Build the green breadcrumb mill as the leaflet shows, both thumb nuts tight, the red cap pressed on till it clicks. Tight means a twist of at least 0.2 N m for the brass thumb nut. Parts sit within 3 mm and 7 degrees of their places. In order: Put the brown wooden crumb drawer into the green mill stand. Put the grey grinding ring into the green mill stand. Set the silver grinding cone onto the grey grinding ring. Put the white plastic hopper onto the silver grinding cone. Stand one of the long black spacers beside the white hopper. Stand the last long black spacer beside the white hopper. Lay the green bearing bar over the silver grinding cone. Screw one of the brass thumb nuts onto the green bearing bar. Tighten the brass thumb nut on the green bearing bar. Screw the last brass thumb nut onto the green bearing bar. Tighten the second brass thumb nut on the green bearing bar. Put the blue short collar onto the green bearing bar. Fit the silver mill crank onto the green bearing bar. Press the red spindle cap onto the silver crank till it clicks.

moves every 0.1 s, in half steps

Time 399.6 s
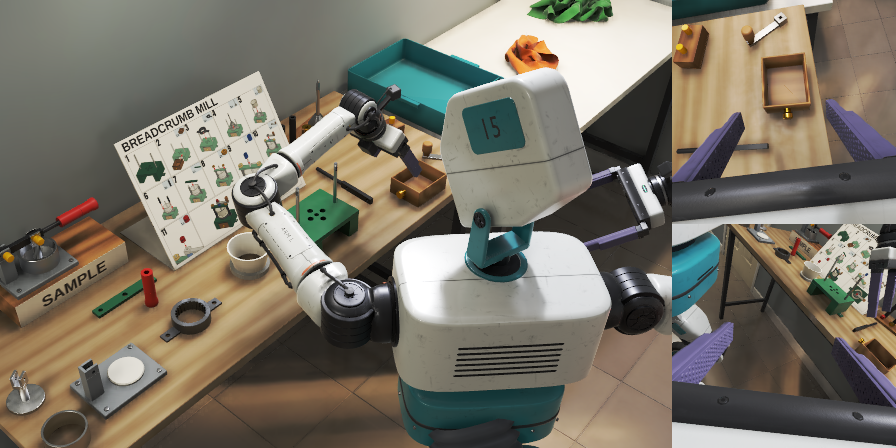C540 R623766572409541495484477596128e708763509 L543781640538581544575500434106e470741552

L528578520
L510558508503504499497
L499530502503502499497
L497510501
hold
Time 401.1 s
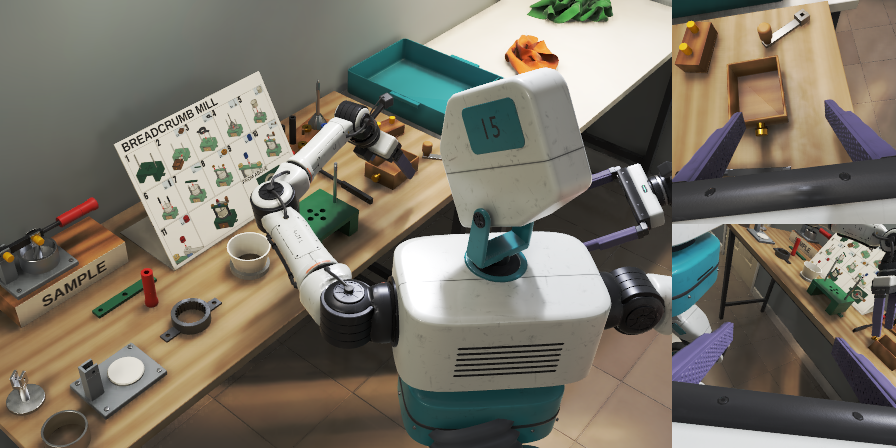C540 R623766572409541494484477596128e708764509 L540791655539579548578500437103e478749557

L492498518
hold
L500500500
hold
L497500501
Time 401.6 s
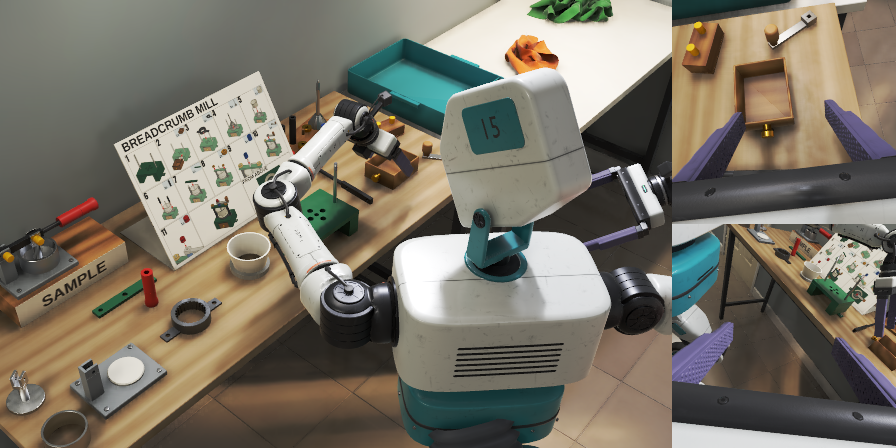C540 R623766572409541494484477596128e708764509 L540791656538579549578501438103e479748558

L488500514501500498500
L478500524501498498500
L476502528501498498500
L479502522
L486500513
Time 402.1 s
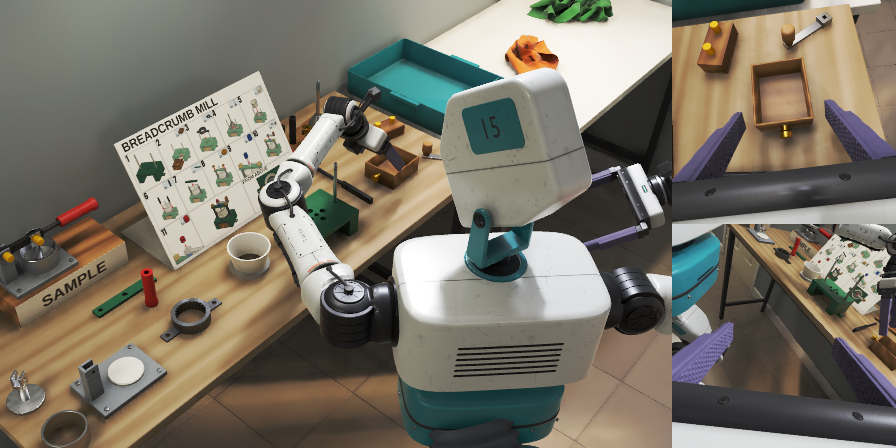C540 R623766572409541494484477596128e708764509 L534791662539578549579500438103e482749559

hold
hold
hold
L503526506
L508550514503500499500
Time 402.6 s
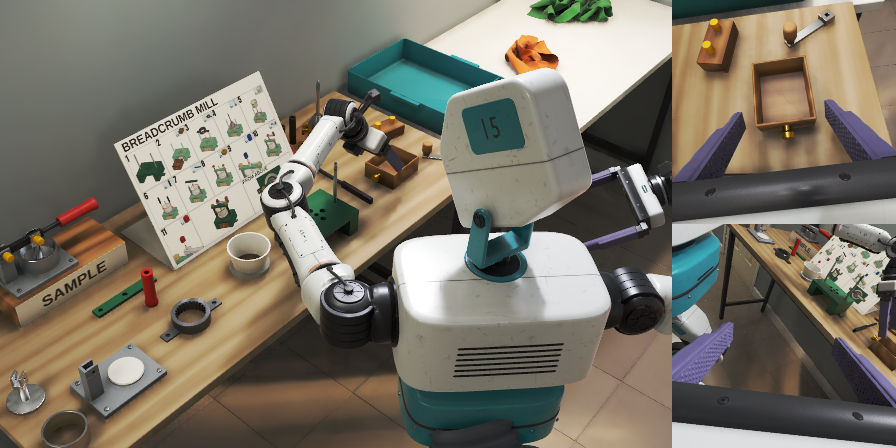C540 R623766572409541494484477596128e708764509 L535795663539578550579500438103e483750559

L511558517
L510550515500500500500
L509540512
L507530508
L503514504
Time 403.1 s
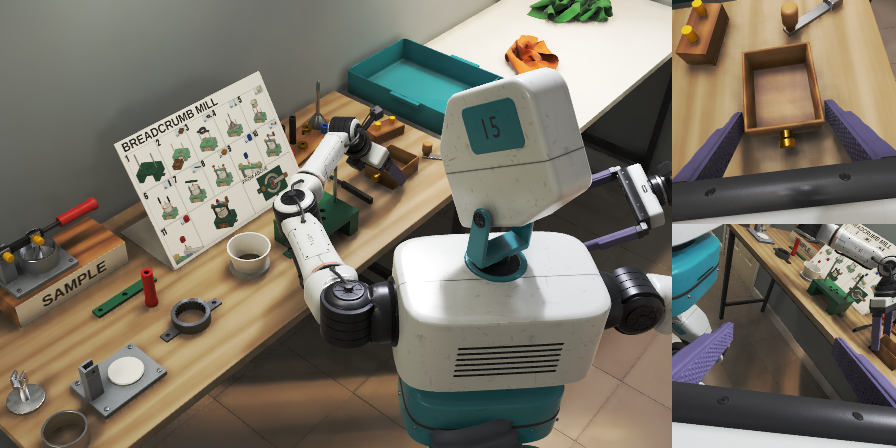C540 R623766572409541494484477596128e708764509 L537806666539578550579500438103e488756561

hold
L500500500
L500500500500500500473
hold
hold
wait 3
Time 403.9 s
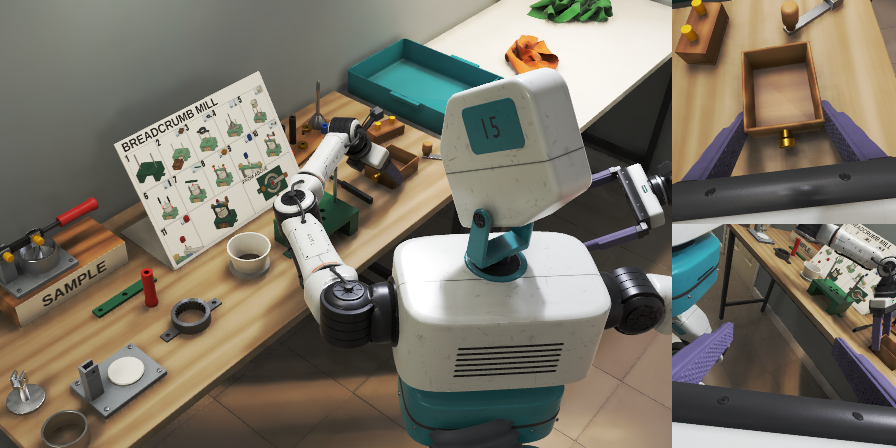C540 R623766572409541494484477596128e708764509 L537806667539577550579500438089e488756561

hold
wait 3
L500470500
L501436498
L499406493500496500500
L498394483500490500500
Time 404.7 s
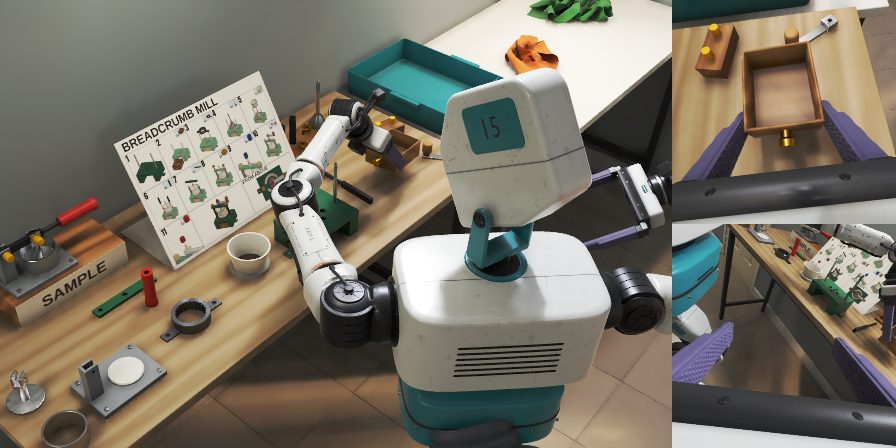C540 R623766572409541494484477596128e708764509 L537791665538577551580500440089e487750561

L495404463500480500500
L492422443500468500500e438444468
L491440424500458500500e438448464
L489454407498450499500e449456465
L487464399498446499500e463456468
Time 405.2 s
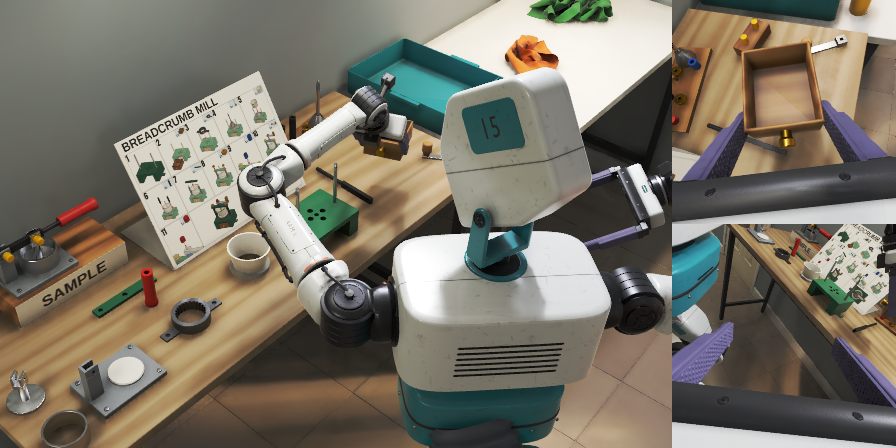C540 R623766572409541494483477596128e708763509 L534772646516577562597501475089e472736553

L486466397500444500500e480452475
L487468395498442499500
L487466395498442499500
L488466393497442501500
L487466390497442501500e536448501
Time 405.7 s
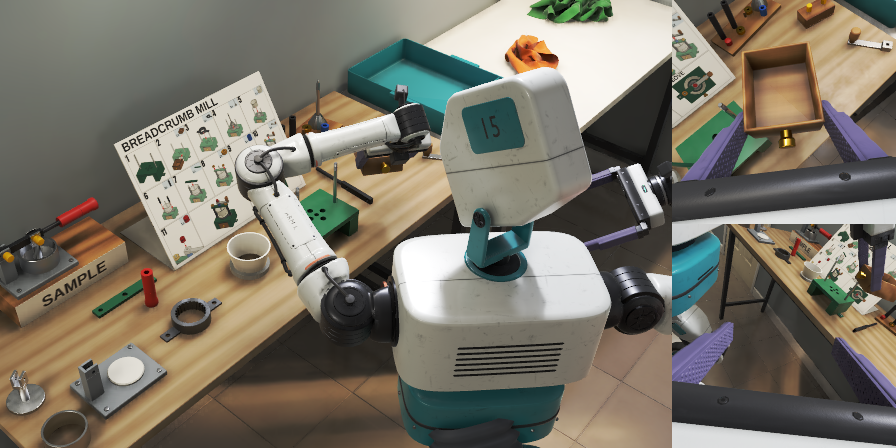C540 R623766572409541494483477596128e708763509 L531763616482577562596499529089e472723549

L488466389497444501500e541424488
L488466389497444501500e548404474
L489486391497444501500e551408469
L492518395498446499500e554422468
L495558422498460499500e551440473
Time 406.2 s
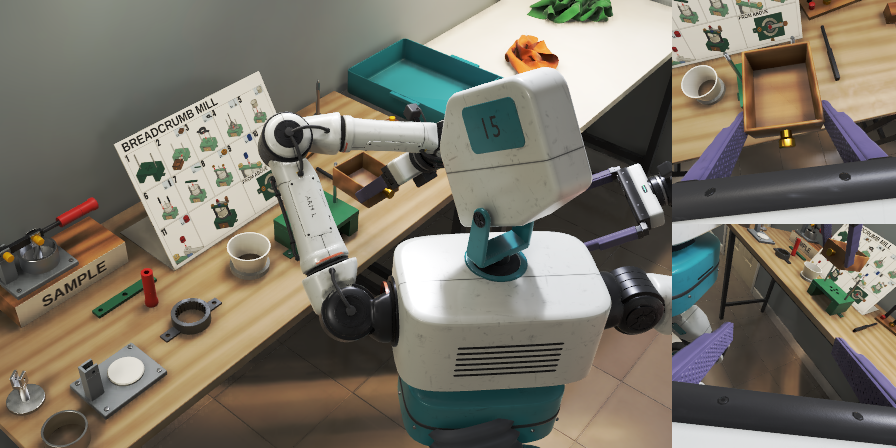C540 R623766572409541494483477596128e708763509 L528761587454577545569499572089e484701542

L496596461497480501500e544470495
L498616487497492501500e533510523
L499622497e525536541
L503618499
L503614499e519562549
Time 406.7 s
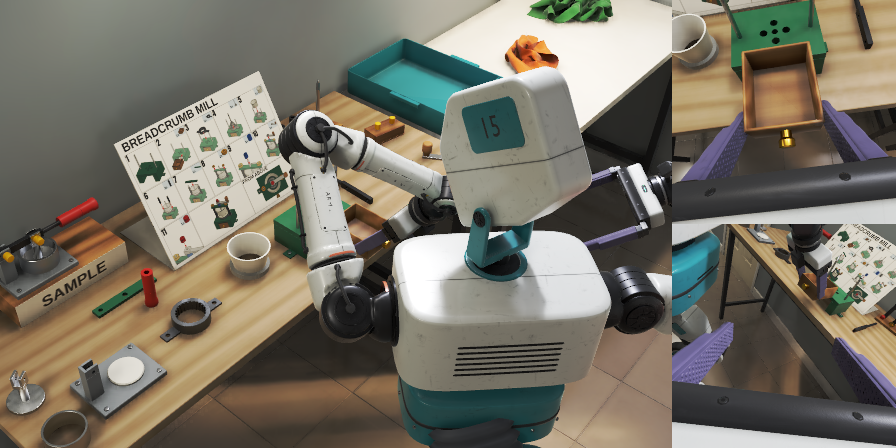C540 R623766572409541495484477596128e708763509 L527793584451577541565500576089e494704549

L500594500e514560542
L500568500
L501538498
L501514498
hold
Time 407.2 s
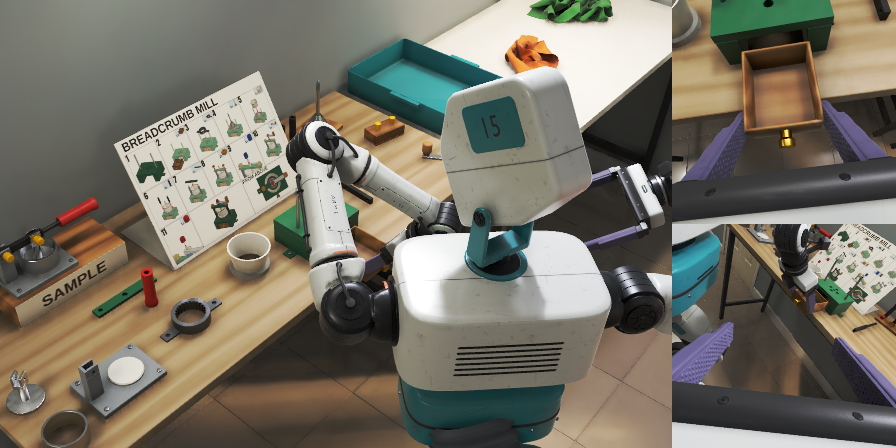C540 R623766572409541494484477596128e708763509 L527806584452577541565500576089e497714556

hold
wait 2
L498500504
L494498506
L492498507
L492498507
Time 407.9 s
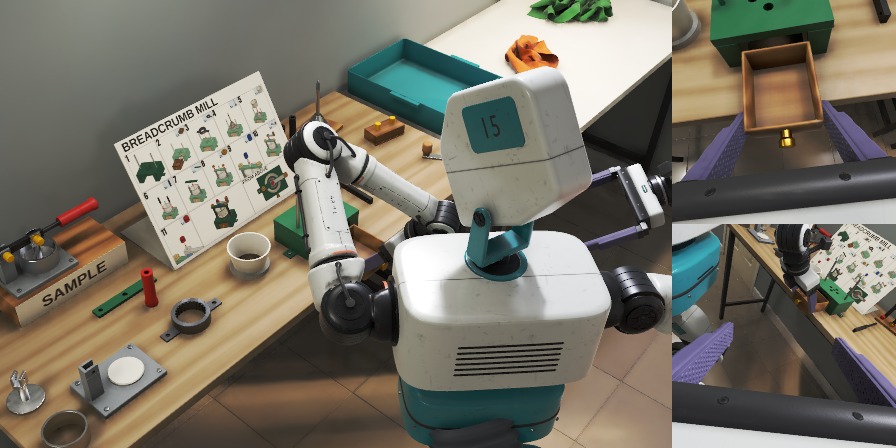C540 R623766572409541494484477596128e708763509 L526806585452577541565500576089e495714555

L492498507
L492498507
L490500506
L490500506
L492500507
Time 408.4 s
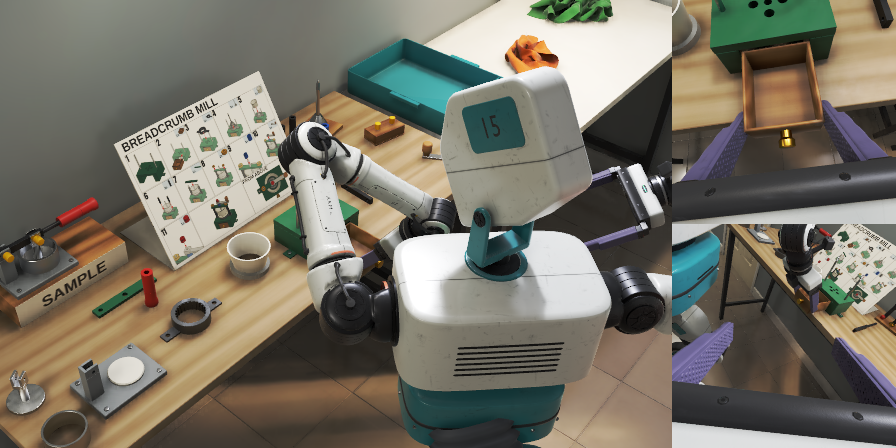C540 R623766572409541494484477596128e708763509 L524806587452577541565500576089e493714555

L489500512
L500500500
hold
hold
hold
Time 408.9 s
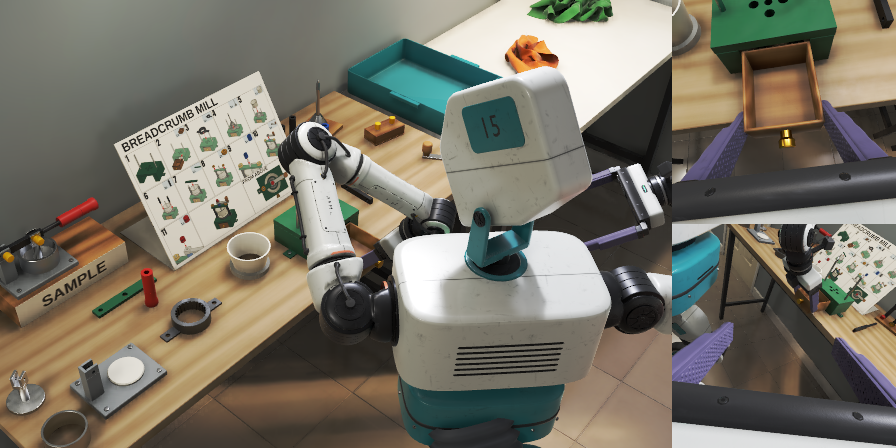C540 R623766572409541494484477596128e708763509 L524806587452577541565500576089e493714555

hold
hold
L503500499
L506500497
L508500493
L507498492
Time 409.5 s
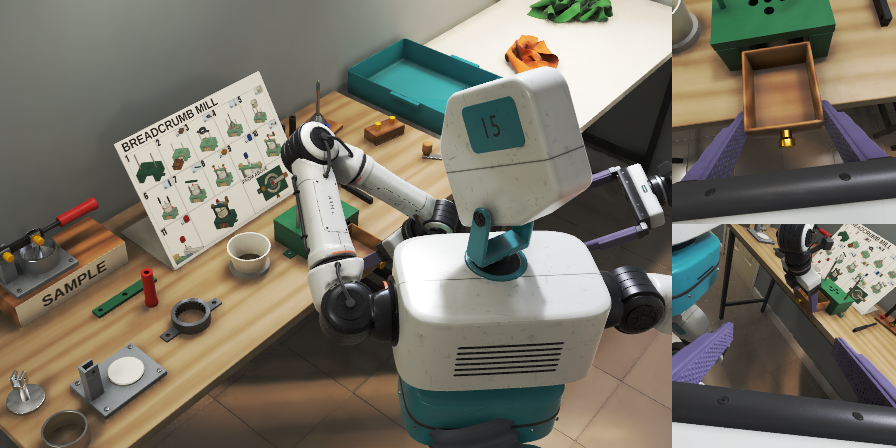C540 R623766572409541494484477596128e708763509 L525806586451577541565500576089e494714555

L503498495
hold
L496498503
L492498507
L489500508
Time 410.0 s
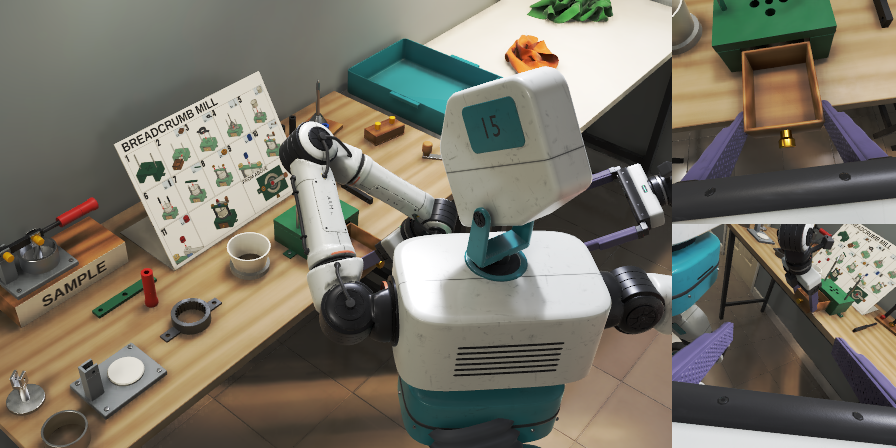C540 R623766572409541494484477596128e708763509 L524805586452577541565500576089e494714555

L492500507
L492500507
L492500507
L492500507
hold
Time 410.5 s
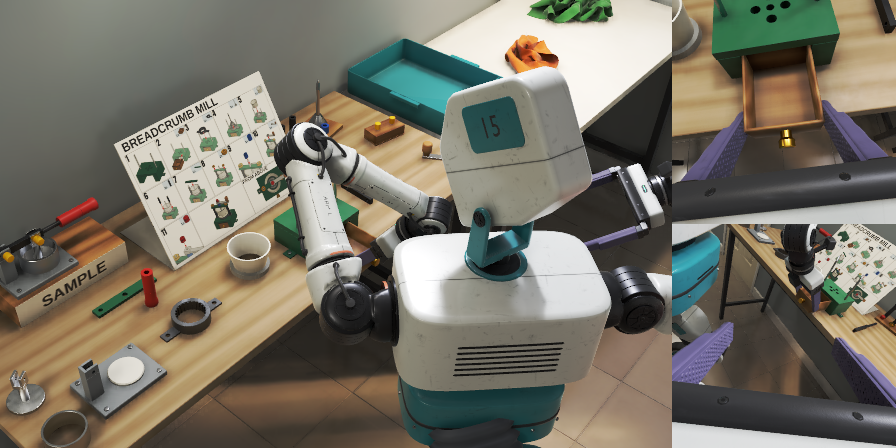C540 R623766572409541494484477596128e708763509 L522805588451577541565500576089e491714554

hold
L499498502
L490500510
L478500520
L471500523
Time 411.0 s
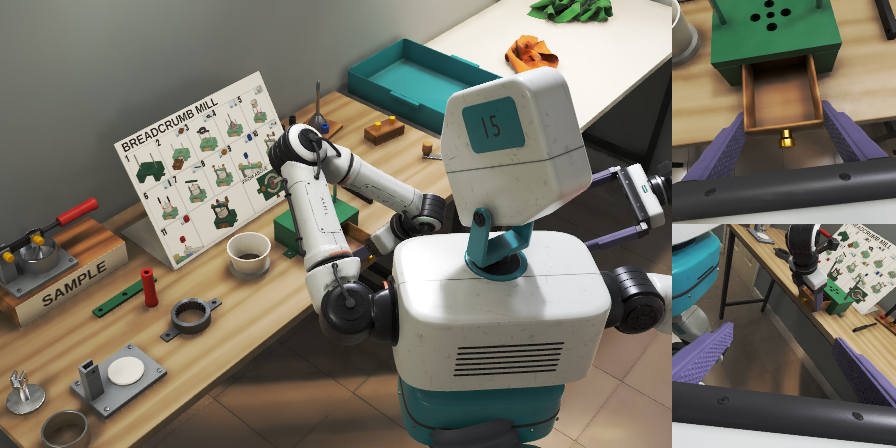C540 R623766572409541494484477596128e708763509 L519806591452577541565500576089e489714554

L470500525500498500500
L472500526
L473500524
L474500522
L476500519500502500510
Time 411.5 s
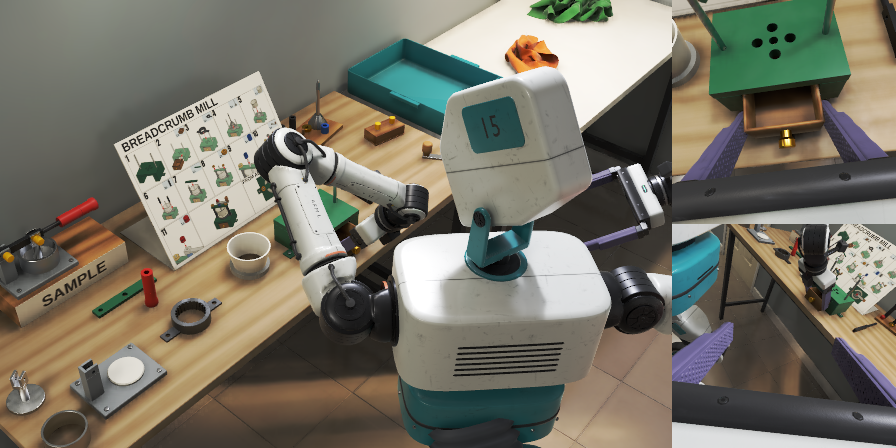C540 R623766572409541494484477596128e708763509 L511806598451577541564500577089e483715552

L485500510
L495498504
hold
hold
hold
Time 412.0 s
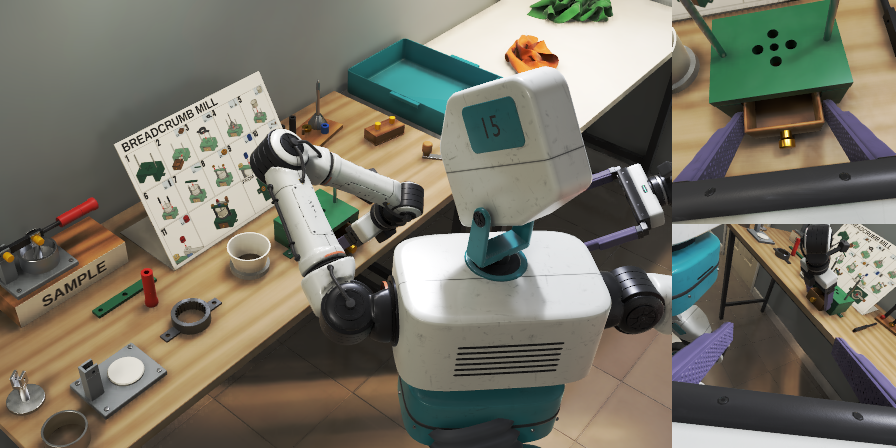C540 R623766572409541494484477596128e708763509 L510806599452577541565500576099e481715551

L504500497
L517500486
L530500475
L531500473e527492508
L527502476
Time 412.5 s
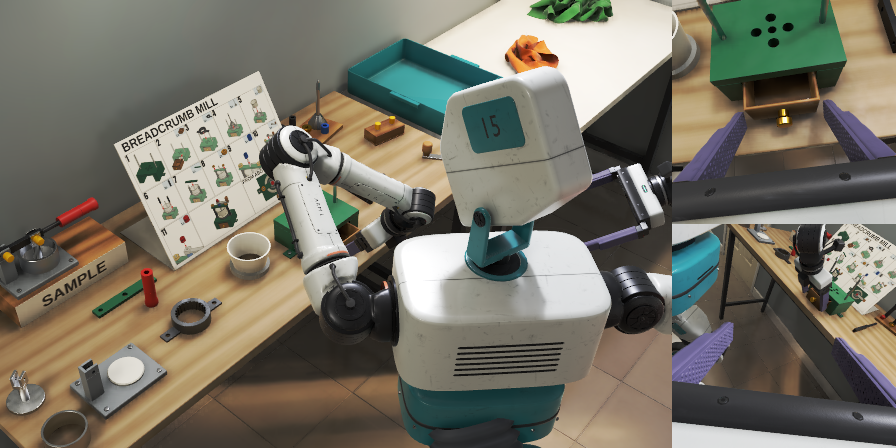C540 R623766572409541494484477596128e708763509 L516805594452577541565500576099e485714552

L517500486
hold
hold
L500500500500500500460
L500500500500500500460
L500500500500500500460
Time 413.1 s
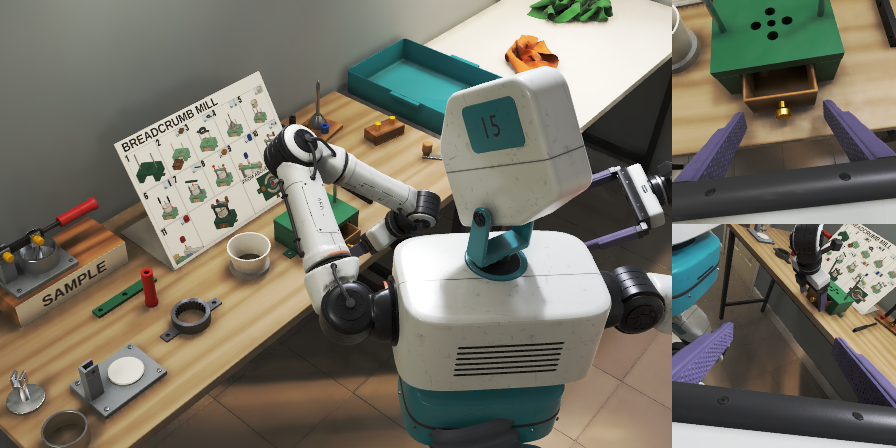C540 R623766572409541494484477596128e708763509 L517805592452577541565500576098e487714553

hold
L500500500500500500460
L500500500500500500480
hold
hold
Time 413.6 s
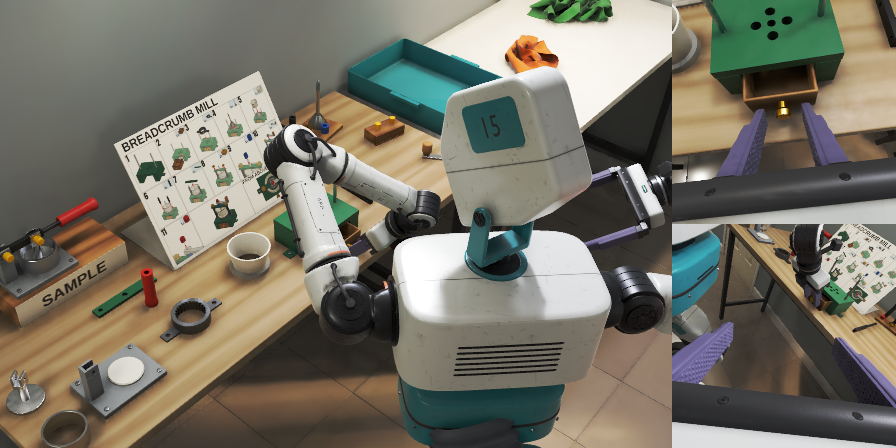C540 R623766572409541494484477596128e708763509 L517805592452577541565500576046e487714553

L496500503
L487500511
L475500520
L470500525
L470500525
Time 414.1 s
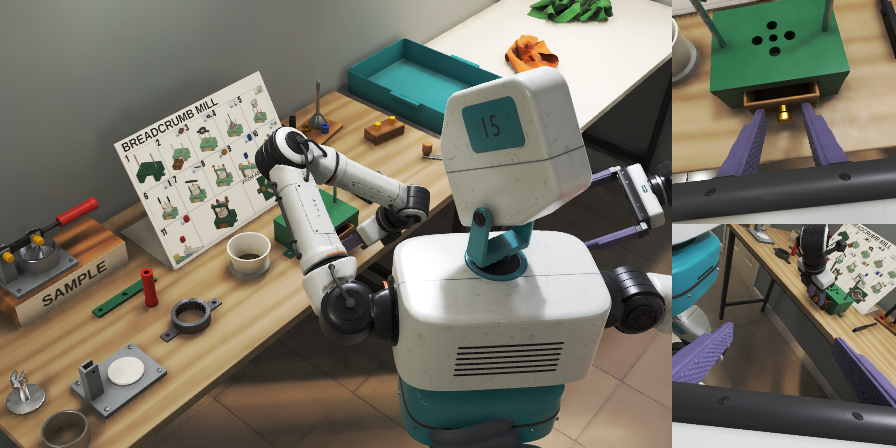C540 R623766572409541494484477596128e708763509 L512805597452577541565500576046e483715552

L479500518
L487500511
L491500509
L492500507
hold
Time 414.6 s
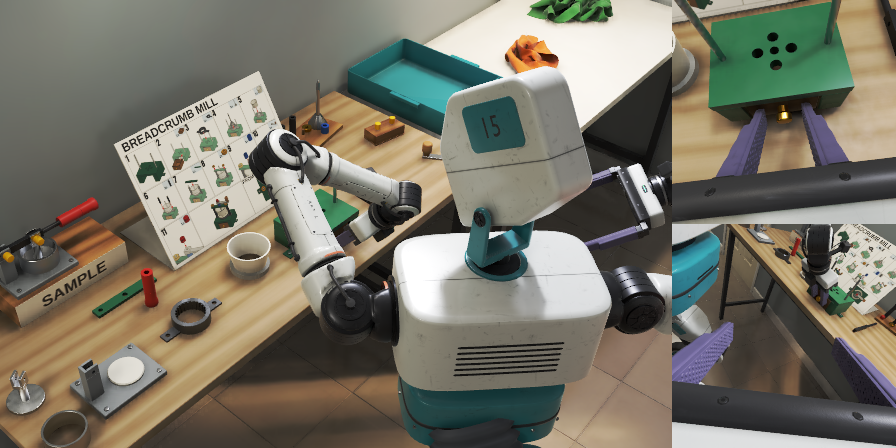C540 R623766572409541494484477596128e708763509 L509806599452578541565500576046e480715550

hold
hold
L509482491
L521458482
L518430485
L506408494e496452466
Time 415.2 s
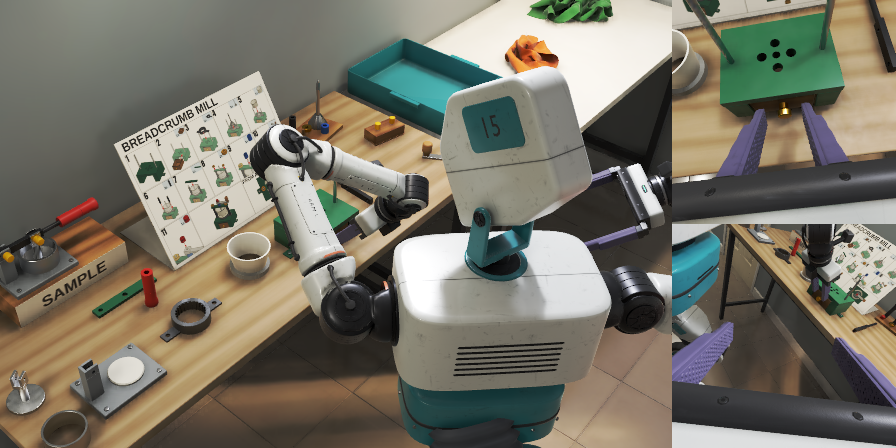C540 R623766572409541494484477596128e708763509 L512797597452577541565500576046e481711548

L501400498e493452462
L500398500e492458464
L499400502e494462465
L500404500
L500422500
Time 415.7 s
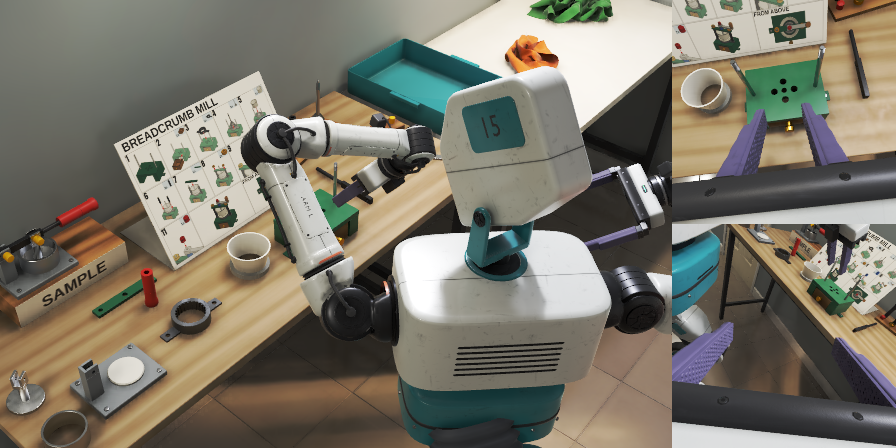C540 R623766572409541494484477596128e708763509 L512769597452577541565500576046e478699538

L500444500
L500472500
L500492500
hold
hold
B503500500
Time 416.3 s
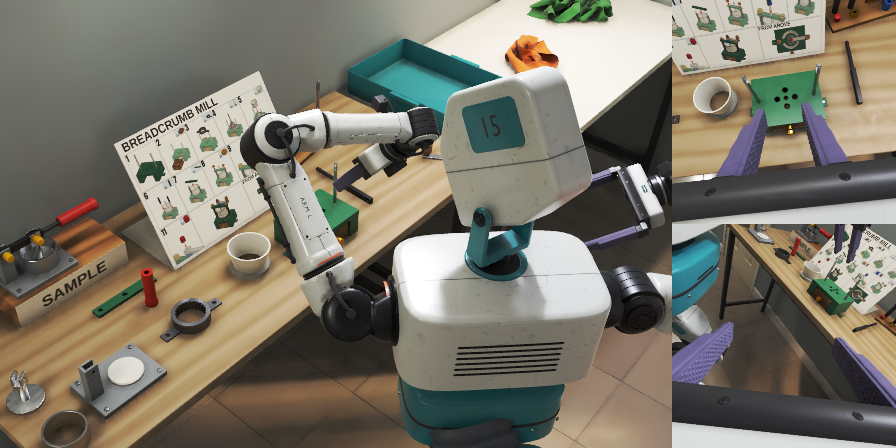C540 R623766572409541494484477596128e708763509 L512761597452577541565500576046e478697535

B514500500
B528500500
B541500500
B551500500
B557500500
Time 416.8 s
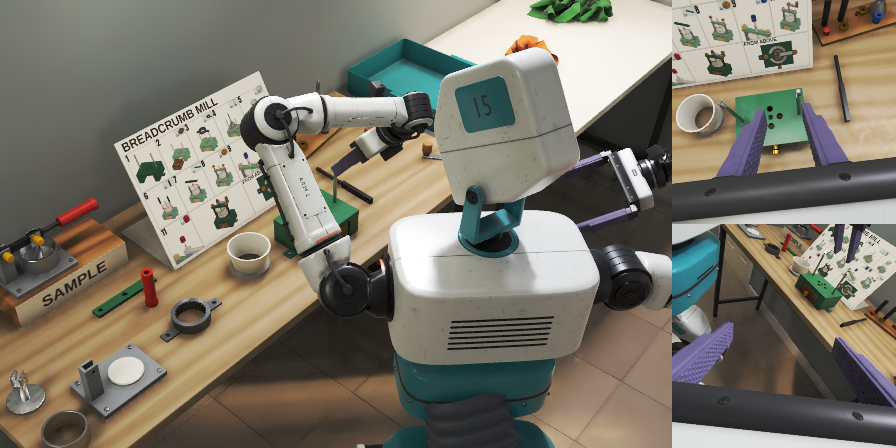C540 R621766589409541495484476596128e706763526 L510761614452577541565500576046e477697553

B558500500
B555500500
B549500500
B539500500
B527500500
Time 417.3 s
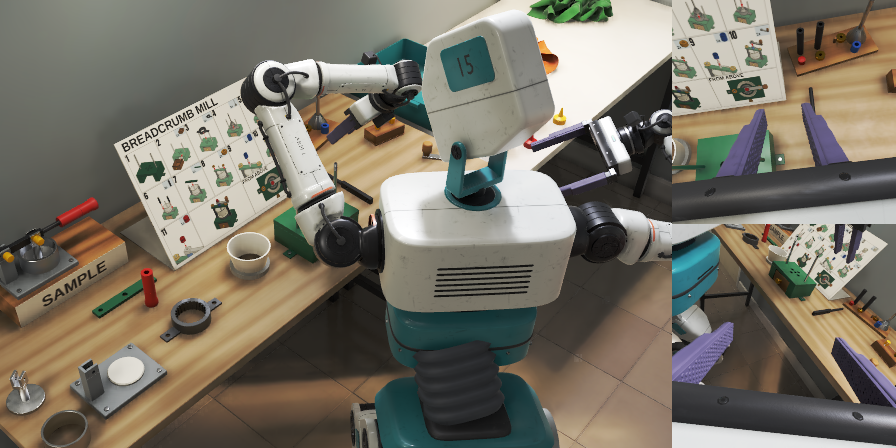C540 R619766618409541494483477596128e704763555 L508761643452577541565500576046e474697581

B513500500
B502500504
B498500513
B499500526
B500500539
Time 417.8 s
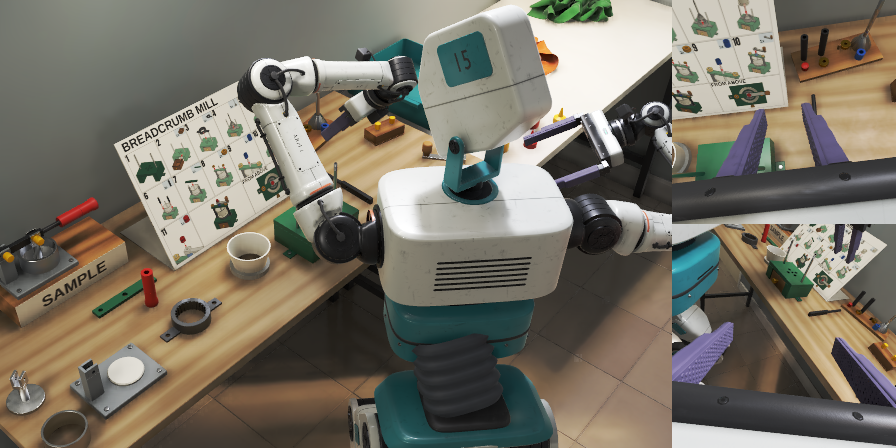C540 R615766623409541491480477595128e702763563 L503761643450577539562500579046e472697580

R497500501 L497500501 B501500549
L496500498500498500500 B501500558
R499500502 B501500565
B500500571
B500500574
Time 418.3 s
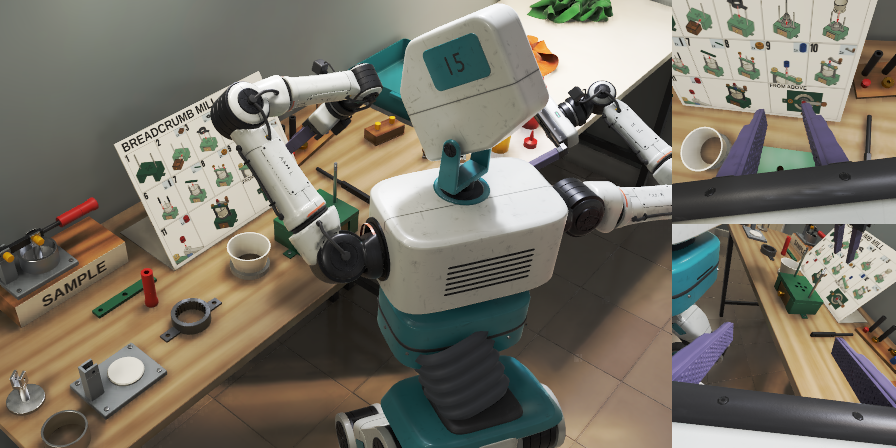C540 R592766631414541470458477588128e691763593 L478761624442577526541500591046e463697557

R498500499 B500500574
B500500572
B500500569
B500500564
B500500557
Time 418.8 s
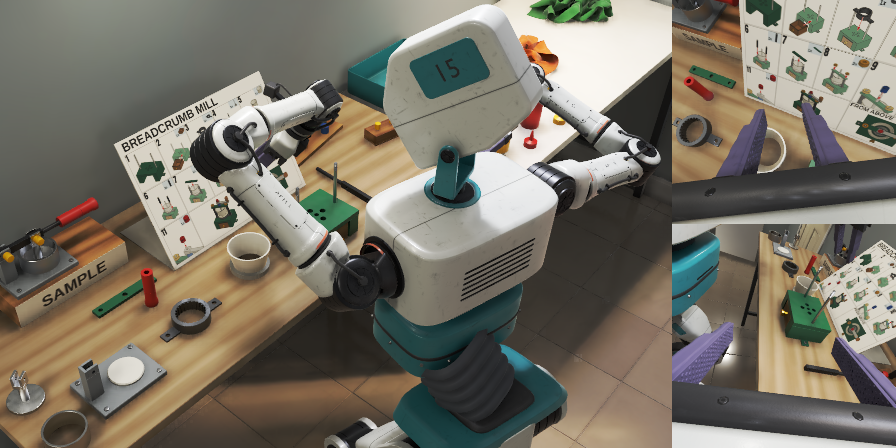C540 R563766633426541448436477573128e669762624 L456761596437577509515500599046e459697527

R502500501 B500500547
B500500536
R502500501 B500500525
L501500503 B500500513
R502500501
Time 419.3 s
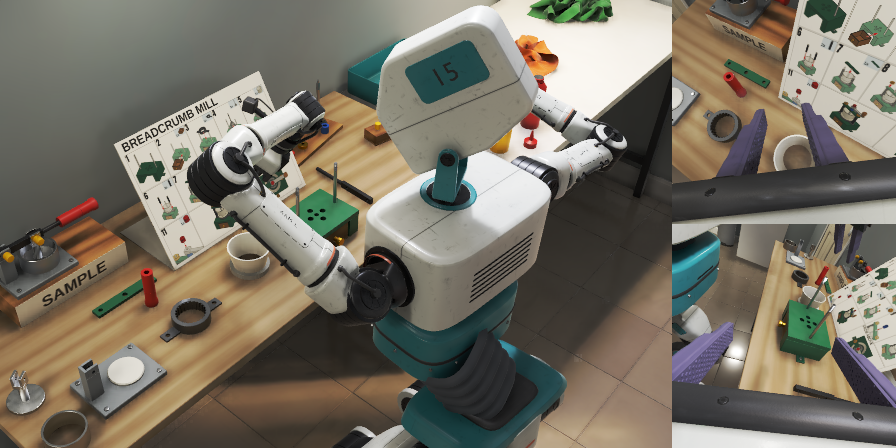C540 R550766632433541439427477564128e656763636 L448761581437577501502500600046e461697513

hold
hold
L500500500
hold
hold
L493510487500514500504
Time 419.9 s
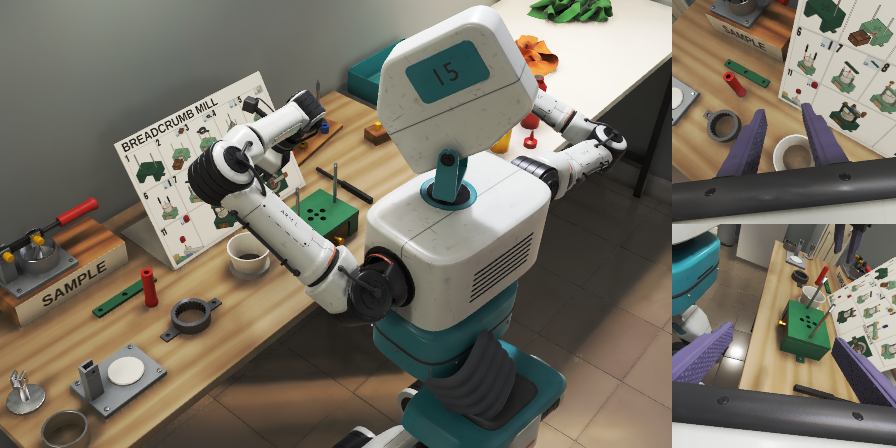C540 R551766632432541439427477565128e657763636 L448761582436577502504500600046e461697513

L487520474500528500510
L482530463500542500500
L479536454498552499516
L480540450499554497500
L480540450499556497506
